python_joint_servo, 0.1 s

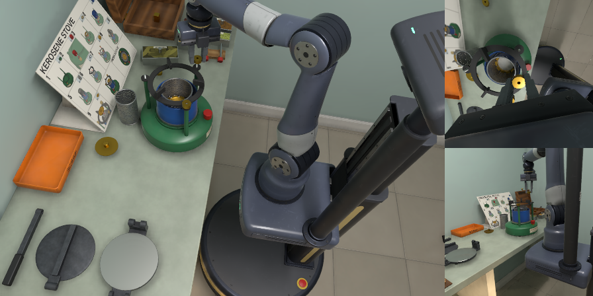R joints 35 13 80 1 87 -152, 378 -221 302, 1 1 -100, -90 -44 -1, 26. Torso joints 458. Base. Camera 266 554 1035, 0 -54 -84, -99 -13 9
arm.servo_j([0.616, 0.229, 1.399, 0.013, 1.515, -2.646])
arm.gripper.move(0.026)
torso.move(0.458)
base.move(0.000, 0.000, 0.000)

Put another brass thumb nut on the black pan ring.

arm.servo_j([0.682, 0.319, 1.329, 0.006, 1.497, -2.848])
arm.gripper.move(0.022)
